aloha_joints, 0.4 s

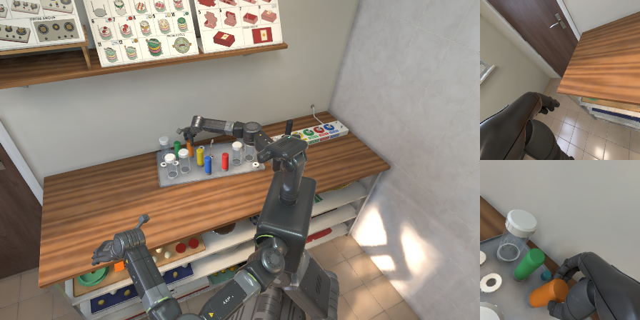R joints 88 47 -90 49 61 -61 53, 652 -509 948, 0 0 -100, 75 -66 0, 31, tips 15 22 124, 24 69 125, 6 69 125, -10 40 61, -21 40 55. L joints 119 66 -103 103 81 -70 39, 511 339 1109, 0 0 -100, -100 0 0, 96, tips 15 12 123, 21 -106 124, 4 -106 125, -13 -107 122, -28 -104 102. Torso joints 304. Base. Camera -9 707 2064, 20 -71 -68, -95 -31 4
[2.084, 1.158, -1.795, 1.795, 1.416, -1.223, 0.672, 1.00, 0.015, 0.012, 0.123, 0.021, -0.106, 0.124, 0.004, -0.106, 0.125, -0.013, -0.107, 0.122, -0.028, -0.104, 0.102, 1.528, 0.812, -1.565, 0.863, 1.062, -1.059, 0.917, 0.33, 0.015, 0.022, 0.124, 0.024, 0.069, 0.125, 0.006, 0.069, 0.125, -0.010, 0.040, 0.061, -0.021, 0.040, 0.055, 0.304, 0.000, 0.000, 0.000]

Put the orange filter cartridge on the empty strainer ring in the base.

[2.085, 1.159, -1.795, 1.796, 1.415, -1.224, 0.673, 1.00, 0.015, 0.012, 0.123, 0.021, -0.106, 0.124, 0.004, -0.106, 0.125, -0.013, -0.107, 0.122, -0.028, -0.104, 0.102, 1.665, 0.995, -1.505, 1.083, 1.070, -1.244, 0.854, 0.17, 0.018, 0.044, 0.118, 0.022, 0.057, 0.122, 0.006, 0.061, 0.122, -0.010, 0.041, 0.058, -0.021, 0.040, 0.053, 0.304, 0.000, 0.000, 0.000]
